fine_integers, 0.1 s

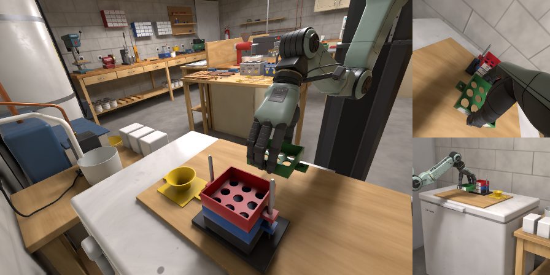R 615 -198 101, 0 0 -100, 99 -14 0, 99, tips 20 -1 149, 27 117 151, 5 117 150, -16 117 146. Camera 1037 -111 373, -72 -51 -46, -53 84 -10
61480,-19760,10062,23679,20600,-59,9915,2009,-109,14887,2711,11727,15059,493,11705,14992,-1645,11658,14559

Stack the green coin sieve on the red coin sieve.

65279,-20359,13854,23697,20622,-70,8438,2004,2119,14987,2712,10547,15249,493,11239,15001,-1636,11344,14570
